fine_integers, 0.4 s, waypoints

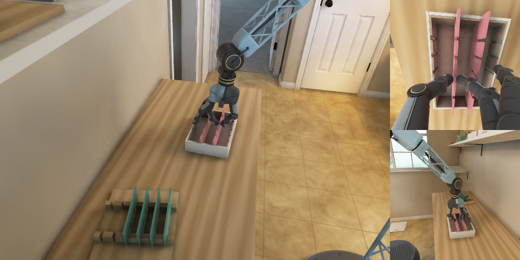R 602 -438 76, 6 -2 -100, 97 -23 6, 5, tips 0 -16 175, 30 95 176, 0 13 177, -30 95 176. Base. Camera 689 547 757, 1 -80 -60, -100 -3 2
60179,-43782,7599,24227,19231,545,531,0,-1568,17486,3034,9481,17607,0,1292,17716,-3034,9478,17643,0,0,0

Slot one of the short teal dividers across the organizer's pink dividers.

60188,-43807,8219,24228,19231,545,1118,0,-1828,17586,3034,11319,16592,0,1594,17775,-3034,11468,16479,-8,0,-2
